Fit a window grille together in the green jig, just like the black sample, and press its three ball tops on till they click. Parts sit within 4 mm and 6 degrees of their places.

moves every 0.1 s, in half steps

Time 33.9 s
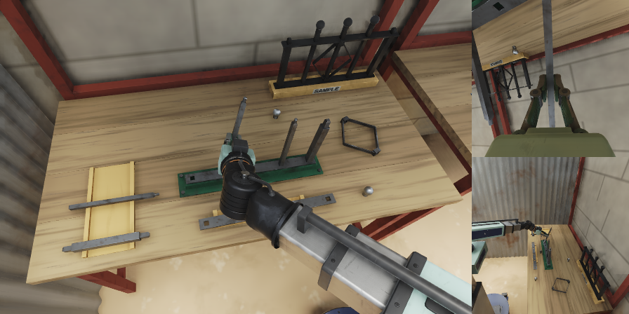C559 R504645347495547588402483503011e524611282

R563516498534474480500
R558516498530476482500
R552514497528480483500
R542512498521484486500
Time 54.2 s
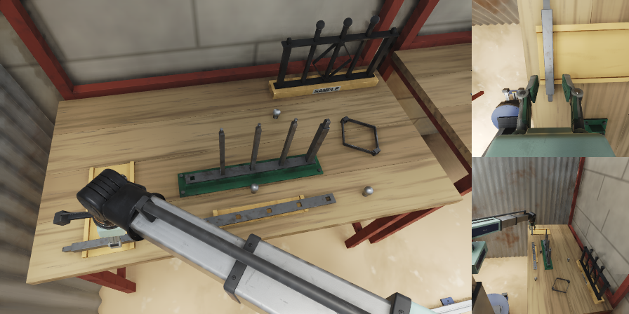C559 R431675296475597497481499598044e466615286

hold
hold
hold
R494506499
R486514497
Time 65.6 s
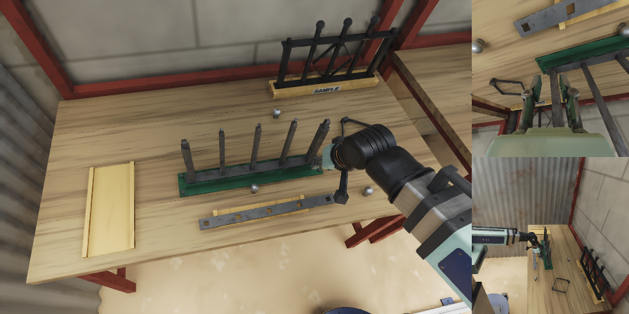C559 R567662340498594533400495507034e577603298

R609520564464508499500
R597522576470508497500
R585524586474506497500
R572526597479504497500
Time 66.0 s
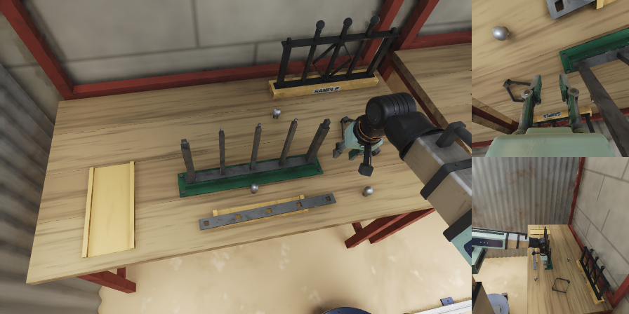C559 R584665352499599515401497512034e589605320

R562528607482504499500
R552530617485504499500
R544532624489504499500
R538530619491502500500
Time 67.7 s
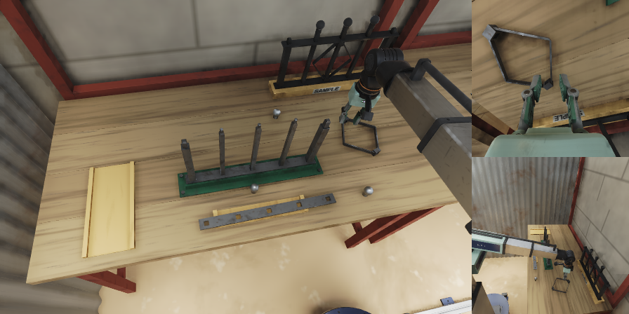C559 R599677391500600500401500515034e601615367

R492566468500502500500
R494562474
R497548485
R498526495
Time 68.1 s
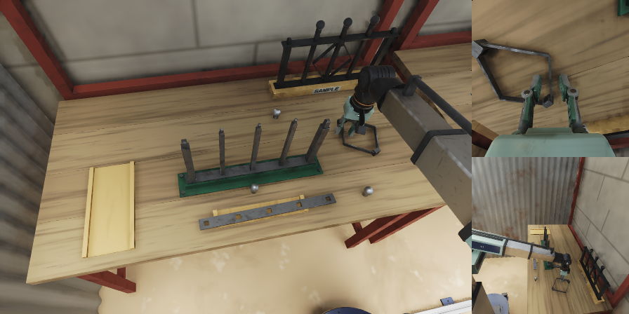C559 R598687387500600500401500516034e600624363

hold
R500504500
hold
hold
R500500500500500500466
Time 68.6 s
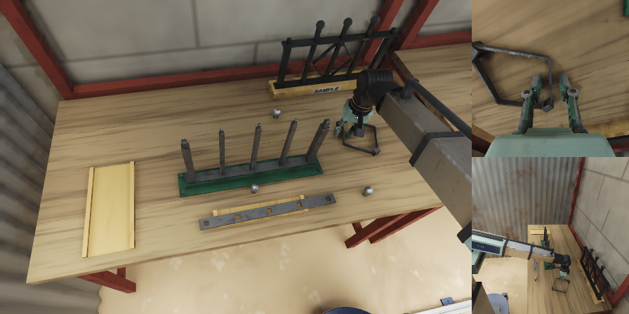C559 R598689387500600500401500516034e600625363

hold
hold
hold
hold
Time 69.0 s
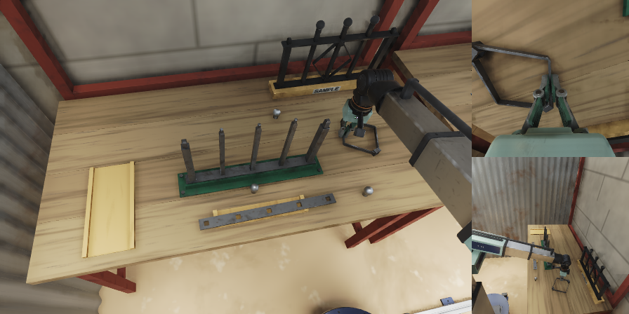C559 R598689387500600500401500516003e600626363

hold
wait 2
R493478501504500502500
R484456500508500502500
R459424500521504507500
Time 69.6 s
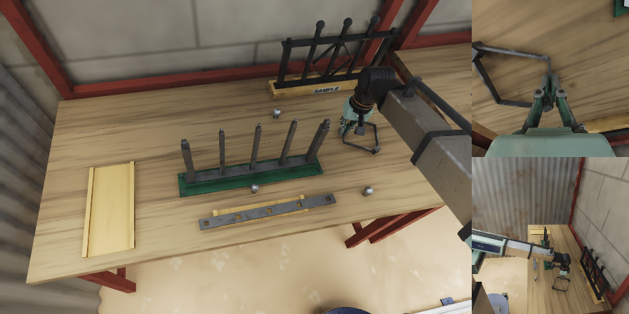C559 R597685387499600502401498516003e600623362

R434404500533506511500
R415392501542508514500
R409388503546508516500
R407388504546508516500
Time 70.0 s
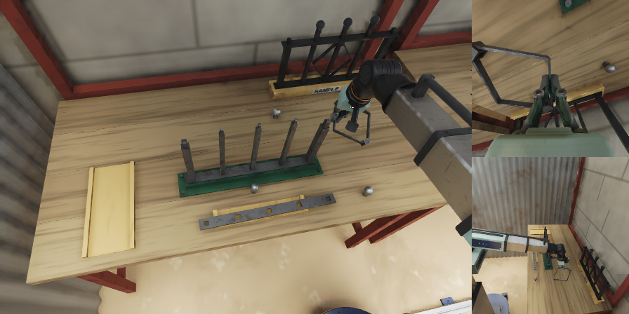C559 R583667387491596526403486518003e592610350

R407388504546508516500
R406388501548508517500
R407388499548508517500
R408388497545508518500
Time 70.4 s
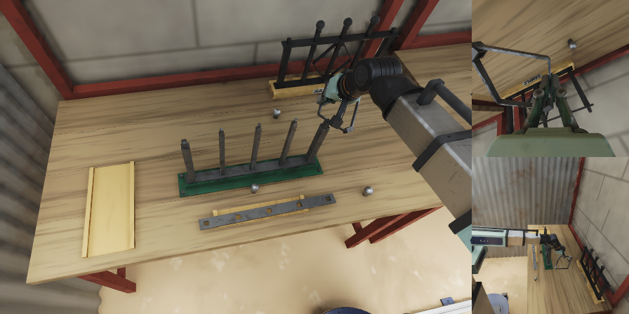C559 R567648387484584551406472517003e583598336

R406390496545508518500
R405390494543508517500
R405392491544506515500
R404392488542506514500
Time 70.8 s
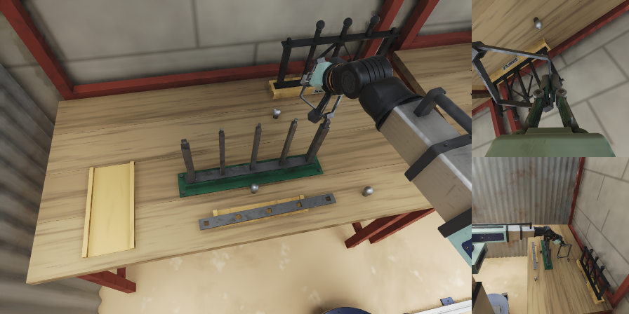C559 R551630387480567572410459513003e572591324

R403392486542506514500
R403394481541506516500
R404398475541506516500
R408408463540506515500
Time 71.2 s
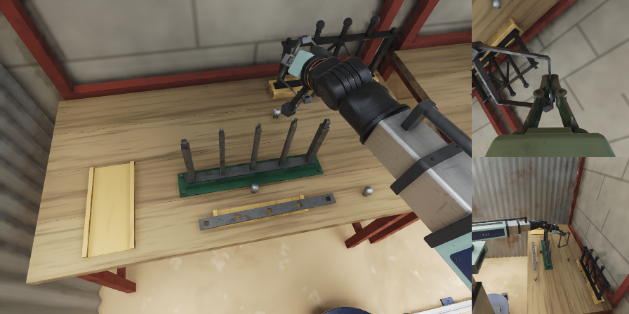C559 R535612383478546586414449505003e560586313

R411418451538506514500
R417430434536506513500
R423440419536506513500
R430454402534506512500
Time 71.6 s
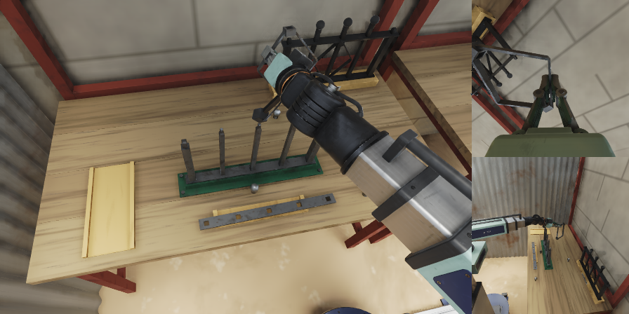C559 R521601372479525594418443497003e548585300

R437464390532504513500
R444472390528504511500
R452476396526504510500
R460482412523504508500
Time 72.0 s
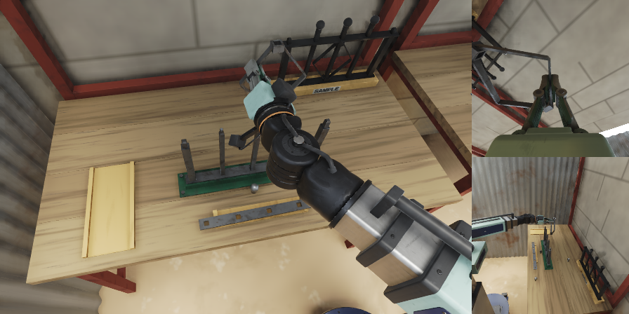C559 R511596353481508598422439490003e541589282

R468486430519502506500
R477490451
R485494469508500502500
R492496482
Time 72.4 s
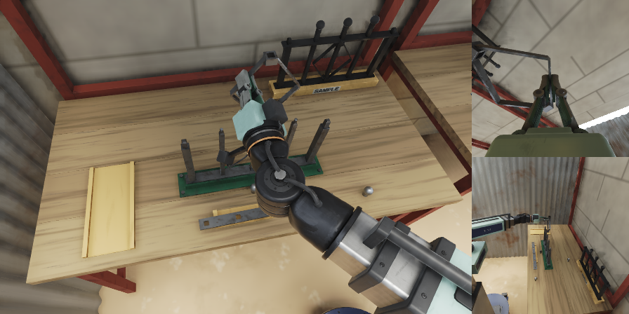C559 R508594345481501598423437486003e537591273

hold
hold
hold
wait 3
R502512501
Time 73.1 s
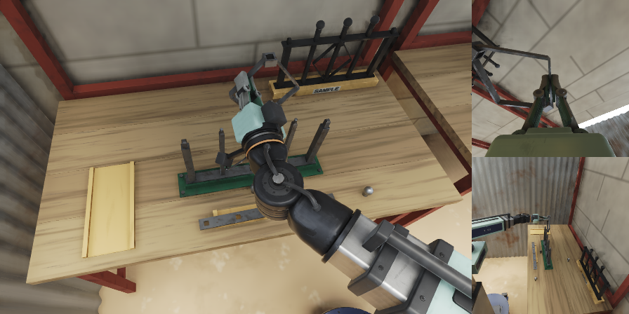C559 R507594344481500598423437486003e537592272

R502524501
R501536503
R499540502
R500544500
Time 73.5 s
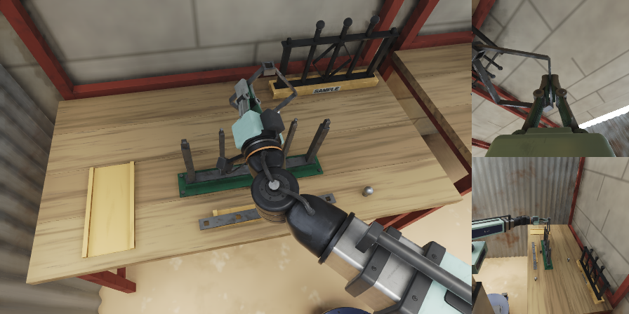C559 R507600345481500598423437485003e537596272

R500550500
R500564500
R500582500
R500600500
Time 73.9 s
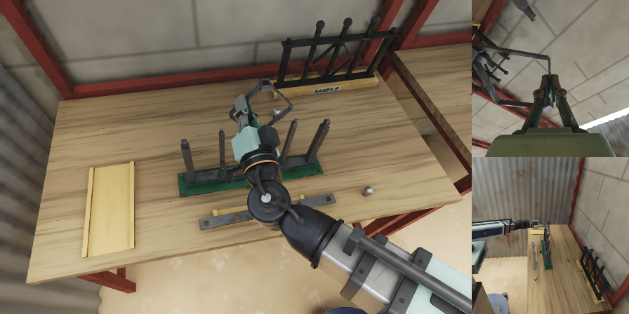C559 R507612345481500598423437485003e536604273

R500614500
R500618500
R500614500
R502598501
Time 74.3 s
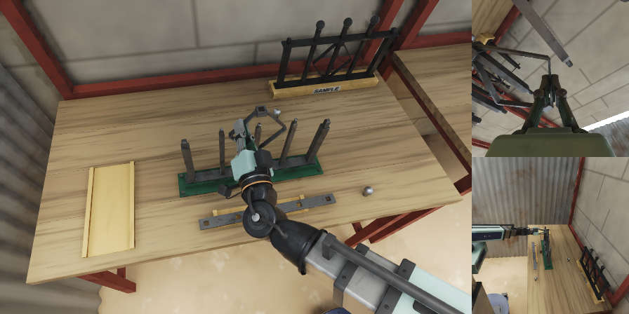C559 R507631345481500598423437485003e536621273

R500580500
R500564500
R500554500
R500560500
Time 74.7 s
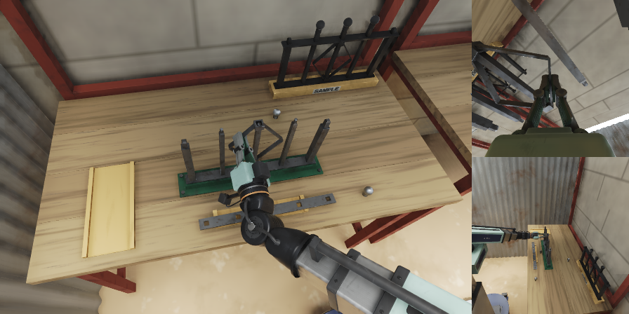C559 R507643345481500598423437485003e535631274

R502570501
R500570500
R500558500
R500534500
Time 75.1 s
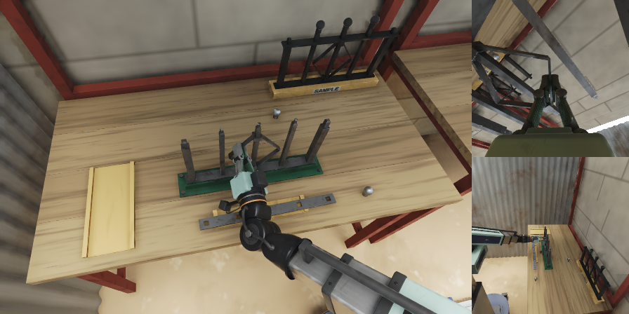C559 R507654345481500598423437485003e534641274

hold
hold
hold
R500502500500500500516
hold
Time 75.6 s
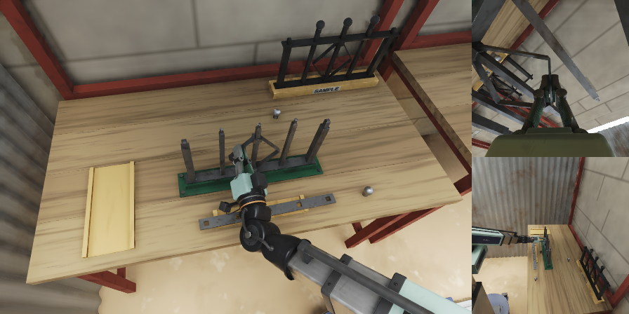C559 R507655345481500598423437485003e534642275

hold
R500500500
hold
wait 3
R502500483
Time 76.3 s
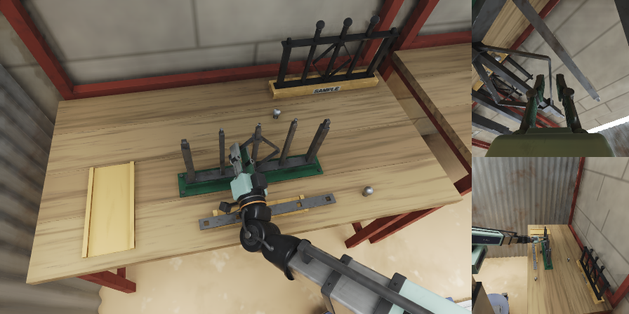C559 R507655345481500598423437485022e534642274

R508500465499502502500
R514504453492504502500
R519508453481508506500
R523514462468514508500
